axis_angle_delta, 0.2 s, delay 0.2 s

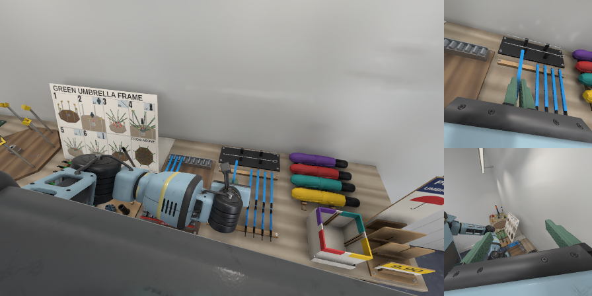R 435 -236 539, 31 95 -7, 95 -31 4, 110. L 445 64 76, 76 5 -64, 6 -100 0, 7. Base. Head 14 49. Camera 115 19 639, 63 16 -76, 25 -97 0

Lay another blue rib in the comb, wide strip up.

right position: 0.0 0.0 0.0
left position: -0.7 10.3 0.1; rotation: 0.62 0.57 0.53 0.2; gripper: 0.0
head: -0.1 -0.1
